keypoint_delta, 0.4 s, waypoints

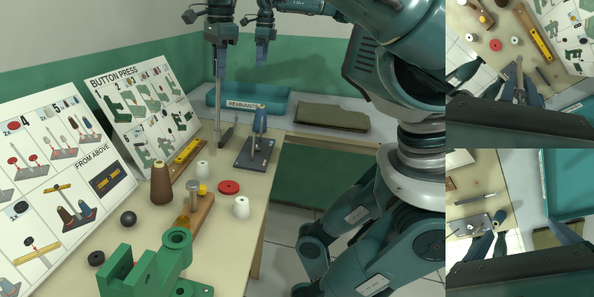R 154 194 1133, 0 100 0, 29 0 96, 110. L -5 162 761, 1 100 0, -37 0 93, 19. Base. Camera 445, 1 45 89, 100 -3 0

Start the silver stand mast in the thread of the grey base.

R500499500500501500500501500 L598521567503501478500500520 B500500500
